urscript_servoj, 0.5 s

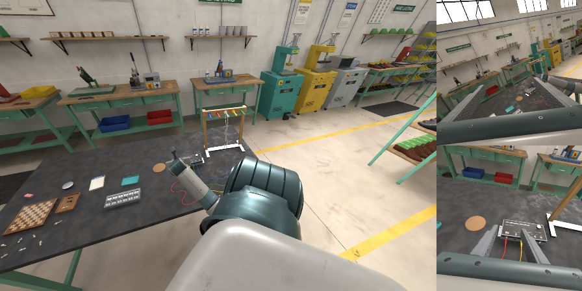R joints 4 13 20 108 -17 -69 -149, 574 -601 144, 53 -62 -58, -75 -66 1, 60. L joints 38 21 1 118 -85 80 -33, 577 103 553, 23 -97 -7, -96 -21 -17, 128. Torso joints 868. Camera 87 -80 804, 29 -72 -63, -93 -38 0
servoj([0.0751, 0.2302, 0.3499, 1.8926, -0.2920, -1.2090, -2.5956]) # right
rq_move(136) # right
servoj([0.6571, 0.3618, 0.0223, 2.0518, -1.4789, 1.3932, -0.5787]) # left
rq_move(0) # left
set_torso([0.868])

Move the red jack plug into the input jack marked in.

halt
